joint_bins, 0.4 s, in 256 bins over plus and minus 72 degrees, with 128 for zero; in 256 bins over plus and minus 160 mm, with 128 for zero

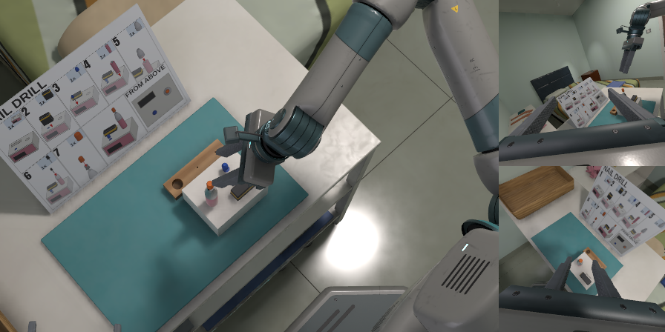R joints 109 24 -101 127 -106 65 71, 534 21 323, 38 30 -87, 61 -79 0, 50. L joints 3 33 47 122 105 -81 134, 489 414 388, 70 -71 -7, -70 -68 -21, 128. Torso joints 721. Camera 178 327 1721, 22 -23 -95, -72 -70 1

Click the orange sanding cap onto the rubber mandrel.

done
